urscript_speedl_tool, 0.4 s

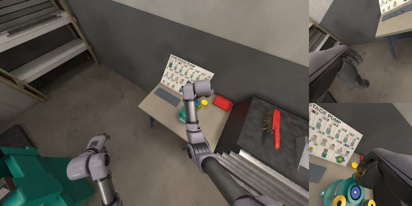R 302 591 385, -1 100 0, 78 1 63, 22, tips 11 27 124, 22 64 125, 5 66 125, -12 43 56, -28 40 51. L -286 659 82, -5 100 -2, 12 -1 -99, 60, tips 15 -10 125, 24 -84 126, 5 -84 125, -14 -85 122, -36 -84 109. Base. Camera 1643, 0 87 49, 100 0 0

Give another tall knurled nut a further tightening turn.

speedl(in_tool([-0.003, 0.001, 0.000, -0.01, -0.02, -0.76]), a=5) # right
rq_move(177) # right
set_thumb([0.008, -0.005, 0.001]) # right
set_index([0.001, 0.008, 0.000]) # right
set_middle([0.000, 0.002, 0.000]) # right
set_ring([0.000, -0.003, 0.018]) # right
set_little([0.000, -0.005, 0.018]) # right
speedl(in_tool([0.000, 0.000, 0.000, 0.00, 0.00, 0.00]), a=5) # left
rq_move(96) # left
set_thumb([0.000, 0.000, 0.000]) # left
set_index([0.000, 0.000, 0.000]) # left
set_middle([0.000, 0.000, 0.000]) # left
set_ring([0.000, 0.000, 0.000]) # left
set_little([0.000, 0.000, 0.000]) # left
set_base([0.000, 0.000, 0.000])
